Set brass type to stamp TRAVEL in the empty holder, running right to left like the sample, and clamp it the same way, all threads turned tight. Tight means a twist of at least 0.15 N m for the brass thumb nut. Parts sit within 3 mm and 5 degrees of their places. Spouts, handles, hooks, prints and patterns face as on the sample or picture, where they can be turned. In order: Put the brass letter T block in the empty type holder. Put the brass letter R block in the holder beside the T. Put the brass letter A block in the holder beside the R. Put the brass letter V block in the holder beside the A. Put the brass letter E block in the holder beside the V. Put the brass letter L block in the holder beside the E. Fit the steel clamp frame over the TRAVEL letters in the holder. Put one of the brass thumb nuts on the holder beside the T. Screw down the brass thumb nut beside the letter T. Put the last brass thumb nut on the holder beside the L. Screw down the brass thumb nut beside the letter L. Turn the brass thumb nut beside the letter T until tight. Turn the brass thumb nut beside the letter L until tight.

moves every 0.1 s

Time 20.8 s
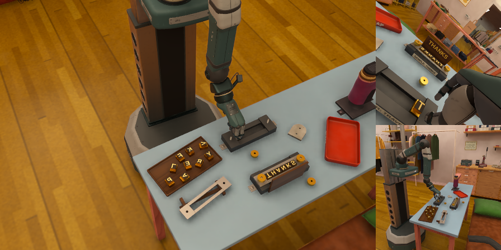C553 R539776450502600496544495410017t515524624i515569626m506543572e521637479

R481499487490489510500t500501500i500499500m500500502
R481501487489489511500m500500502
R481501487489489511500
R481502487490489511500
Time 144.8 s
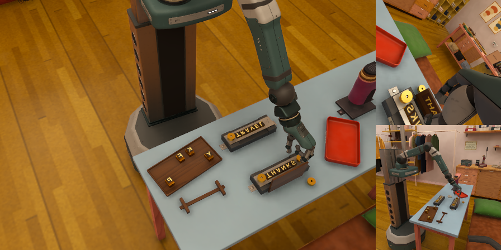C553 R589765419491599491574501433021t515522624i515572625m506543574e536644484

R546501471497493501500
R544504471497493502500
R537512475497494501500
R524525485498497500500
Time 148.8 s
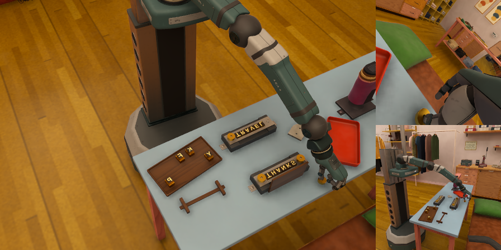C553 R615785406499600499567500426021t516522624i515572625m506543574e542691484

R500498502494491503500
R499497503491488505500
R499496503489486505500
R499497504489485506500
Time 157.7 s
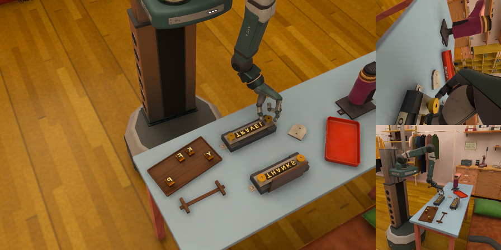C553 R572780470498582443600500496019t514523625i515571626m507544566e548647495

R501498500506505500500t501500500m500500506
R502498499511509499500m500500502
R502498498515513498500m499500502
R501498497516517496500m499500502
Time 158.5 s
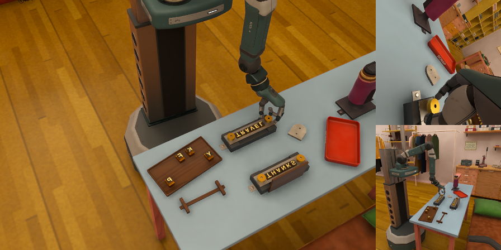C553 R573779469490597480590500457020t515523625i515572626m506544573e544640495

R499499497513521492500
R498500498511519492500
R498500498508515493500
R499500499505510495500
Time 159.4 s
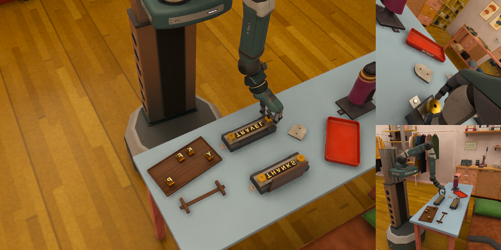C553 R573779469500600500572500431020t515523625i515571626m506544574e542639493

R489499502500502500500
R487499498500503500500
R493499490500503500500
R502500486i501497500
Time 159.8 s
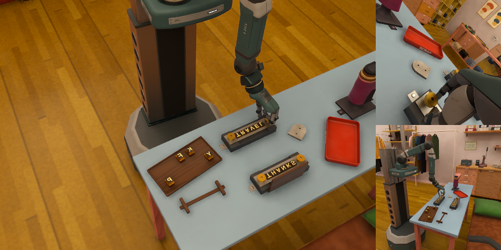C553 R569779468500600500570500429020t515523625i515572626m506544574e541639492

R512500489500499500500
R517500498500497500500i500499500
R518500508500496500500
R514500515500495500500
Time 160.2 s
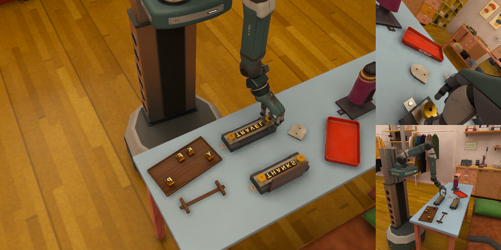C553 R574779467500600500572500431025t511517625i515571626m506544574e542639493

R508500518500496500500t505507499
R499500516t504509499
R488499511t501504499
R483499502500502500500t499500500
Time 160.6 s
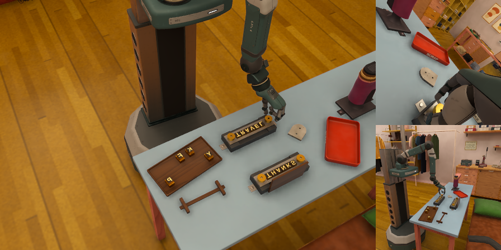C553 R574779473500600500575500433018t516524624i515571626m506544574e544639495

R482500492500505500500t499499500
R485501485500505500500
R491501482500505500500i500495499
R501501484i500494498
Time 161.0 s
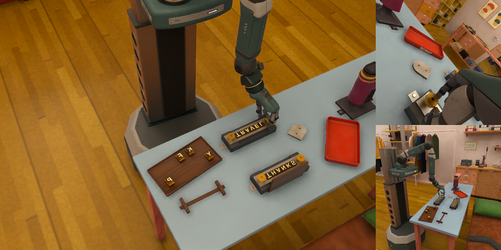C553 R569779468500600500570500429020t515523624i515572626m506544574e541639492

R512500489500500500500i500498499
R517500498500497500500
R518500507500495500500
R514499514500495500500t503503500
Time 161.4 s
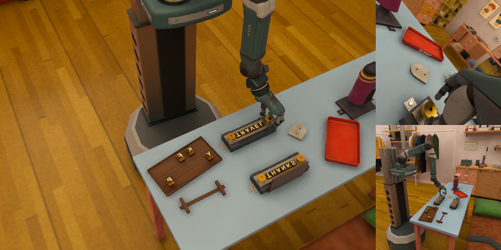C553 R574779467500600500572500431025t511517624i515570625m506544574e542640493

R508499518500496500500t505507500
R498500516t505509500
R488500511t502504500
R483500502500502500500t500501500
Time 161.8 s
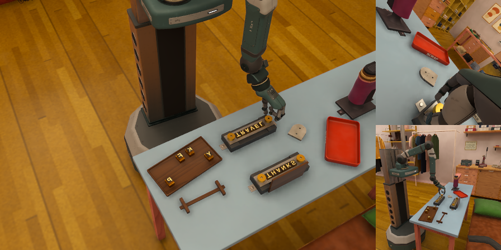C553 R574779473500600500575500433018t516524625i515570625m506544574e544639495

R482500492500505500500t499499500
R485501485500506500500
R491501482500505500500t499499500
R501501484i500494500
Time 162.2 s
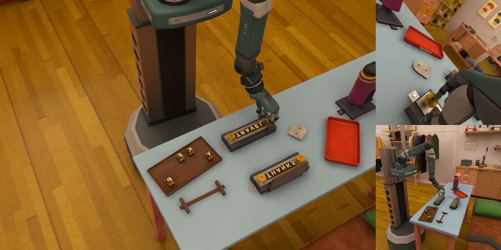C553 R569779468500600500570500429019t516523625i515572625m506544574e541639491

R512500489500500500500i500498500
R517500497500497500500
R518499507500495500500i500501500
R514499515500495500500
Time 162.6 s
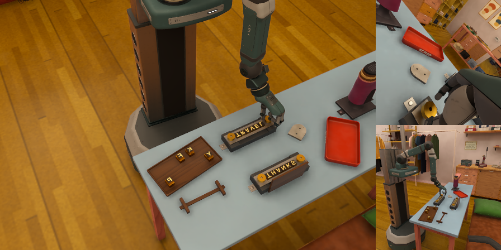C553 R574779467500600500572500431025t511517625i515570625m506544574e542640493

R508499518500496500500t505507499
R499500516t505509499
R488500511500500499500t502504499
R483500502500503499500t500501500
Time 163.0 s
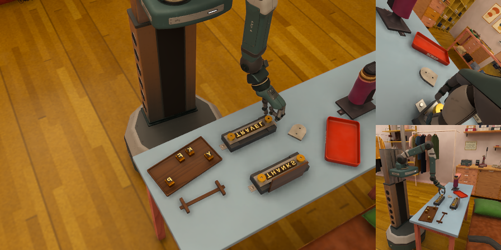C553 R574779473500600500574500433018t516524624i516571625m506544574e544639495

R482500492500505500500t499499500
R486501485500505500500
R491501482500504501500i499495499
R501500483i500494499
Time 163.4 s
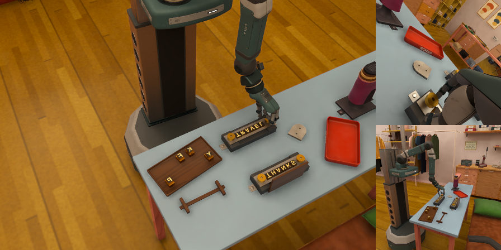C553 R569780468500600500570500429020t515524624i515573625m506544574e541639491

R512500488500500500500t500499500i500497500
R517500498500497500500i500499500
R518500508500495500500
R514499515500495500500t503503500
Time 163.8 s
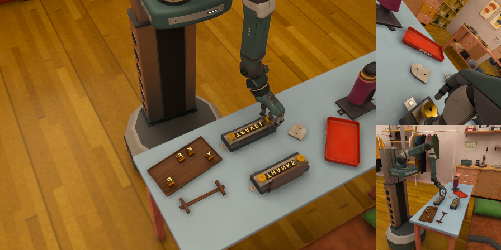C553 R574780467499600500572501431025t511516624i515570625m506544574e542640493

R508500518500496499500t505508500
R498500516t504509500
R488500511500500500500t502504500
R483499502500503500500t499500500
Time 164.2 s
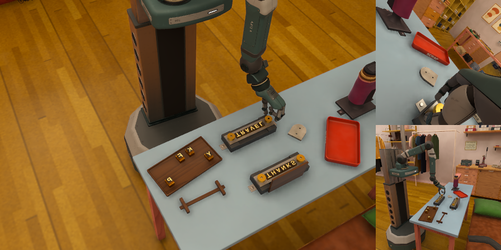C553 R574780473500600500575500433017t516525624i515570625m506544574e544639495

R482500492500505500500
R485501485500505500500
R491501481500504500500
R501500483i500494500
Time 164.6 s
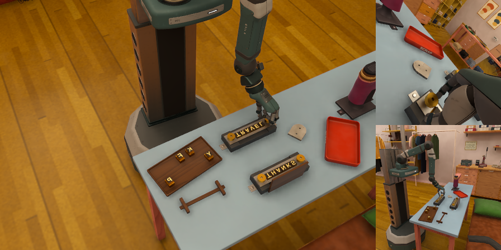C553 R569780468500600500570500429019t515523624i515572625m506544574e541639491

R512500489500500500500
R517500498500497500500i500499500
R518500508500495500500
R514499514500495500500i500501500
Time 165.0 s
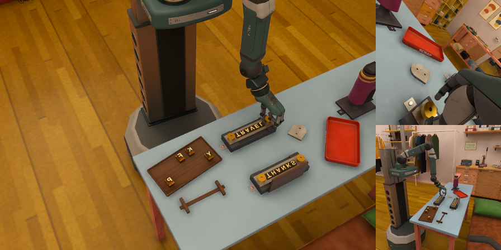C553 R574780467500600500572500431025t511517625i515570625m506544574e542640493

R508500518500496500500t506507500
R498500516t505509499
R488500511500500500500t502504499
R483499502500503500500t500501500
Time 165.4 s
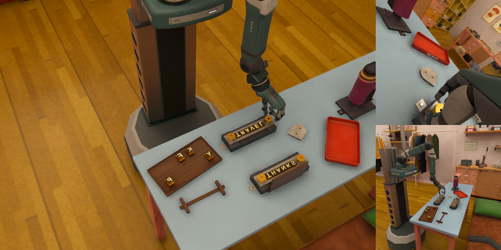C553 R574780473500600500575500433018t516524624i516571626m506544574e544639495

R482500492500505500500t499499500
R486501485500505500500
R491501482500505500500t499499500i499494499
R501500483i499494499
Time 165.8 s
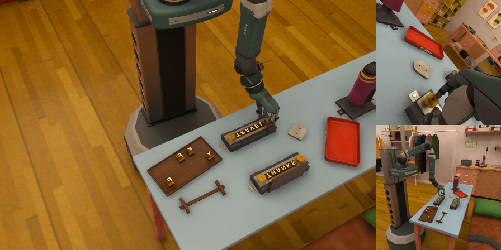C553 R569780468500600500570500429019t515523624i515572626m506544574e541639491

R512500489500500500500i500498499
R517500498500497500500
R518500508500495500500i500501500
R514499514500495500500t503503500
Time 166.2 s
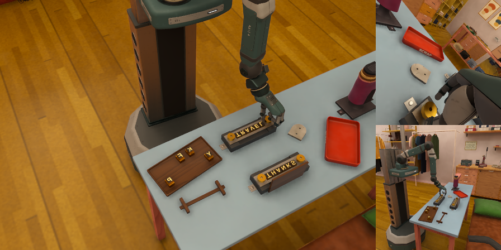C553 R574780467500600500572500431025t511517625i515570625m506544574e542640493

R508500517500496500500t505507500
R498500516t505509499
R488500511t502505499
R483499502500502500500t500501500
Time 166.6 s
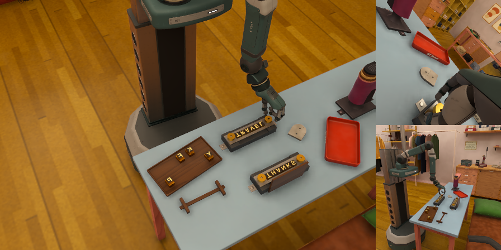C553 R574780473500600500575500433018t516524624i515571625m506544574e544639495

R482500492500505500500t499499500
R486501485500506500500t499498500
R491501482500505500500i500494500
R501500484i500494500
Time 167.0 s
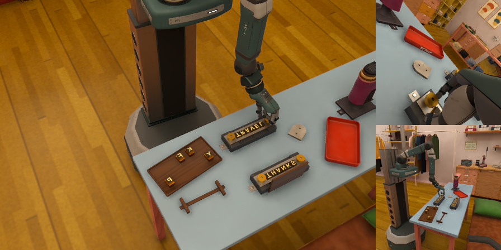C553 R569780468500600500570500429020t516523624i515572625m506544574e541639491

R512500489500500500500i500498500
R517500498500497500500
R518500508500495500500
R515499511500495500500
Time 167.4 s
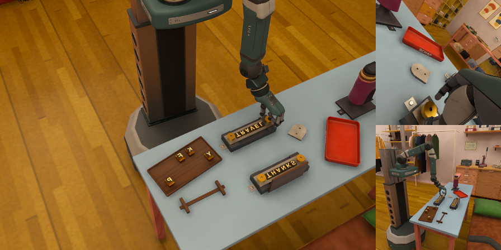C553 R574780467500600500572500431025t512517624i515570625m506544574e543640493

R510500506t504507500
Rt504509500
Rt502510500
Rt501510499
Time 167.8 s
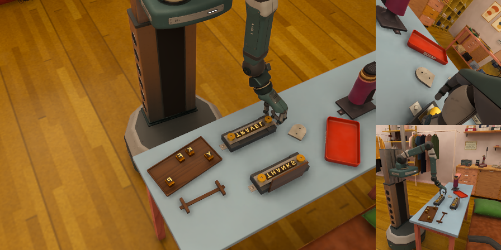C553 R577780469500600500574500432023t517519625i515570625m506544574e544640494

Rt499510499
Rt498509499
Rt496509498
hold
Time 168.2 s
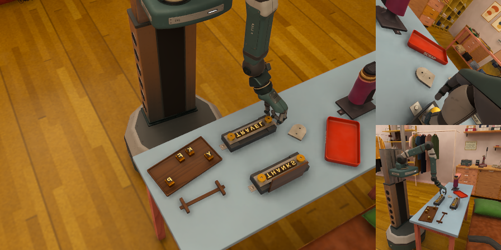C553 R577780469500600500574501432020t519522625i515570625m506544574e544640494

Rt495508498
R500499503t494508498
R499499511499498499500t493508498
R494499513t493507498
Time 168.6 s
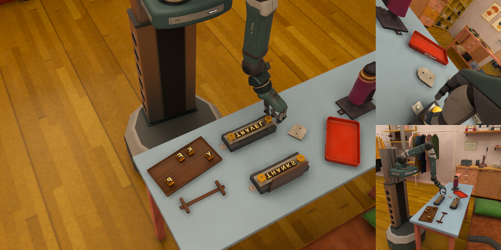C553 R576780471500600500574500433015t516527624i515570625m506544574e544640495

R487500510500500500500t496503499
R482500500500503500500t501496501
R482500490500505500500t503494502
R487501484501505501500t503494501
